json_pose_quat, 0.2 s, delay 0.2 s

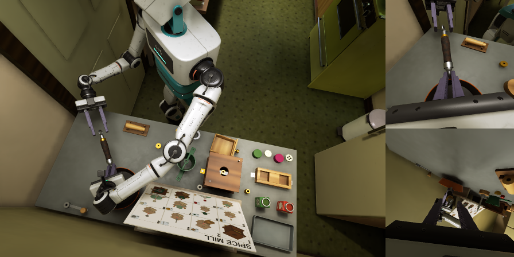R 539 52 959, 23 95 -23, -96 17 -23, 46. L 580 222 913, -16 -65 -75, -97 23 0, 11. Base. Camera 408 559 1866, -25 -28 -93, -82 57 5
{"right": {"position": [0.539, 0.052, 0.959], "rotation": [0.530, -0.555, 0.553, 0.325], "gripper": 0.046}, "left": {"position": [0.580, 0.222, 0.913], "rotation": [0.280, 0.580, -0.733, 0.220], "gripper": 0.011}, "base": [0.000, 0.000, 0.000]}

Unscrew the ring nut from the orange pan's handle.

{"right": {"position": [0.539, 0.056, 0.958], "rotation": [0.429, -0.392, 0.679, 0.449]}, "left": {"position": [0.579, 0.223, 0.915], "rotation": [0.284, 0.579, -0.731, 0.224], "gripper": 0.000}}
